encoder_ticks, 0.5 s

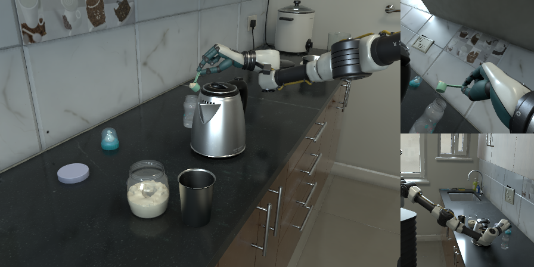R joints 5 64 22 5 60 61, 359 -799 181, 82 -14 -55, 54 -8 84, 0, tips 18 42 123, 19 53 125, 7 45 63, -10 43 56, -22 41 51. Torso joints 381. Camera 685 302 488, -26 -87 -42, -96 28 1
2106,2780,2296,2100,2727,2742,0,18,42,123,19,53,125,7,45,63,-10,43,56,-22,41,51,381

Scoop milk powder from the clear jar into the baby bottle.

2153,2768,2242,2067,2741,2724,0,23,57,117,19,39,119,7,44,63,-10,43,56,-21,41,52,381
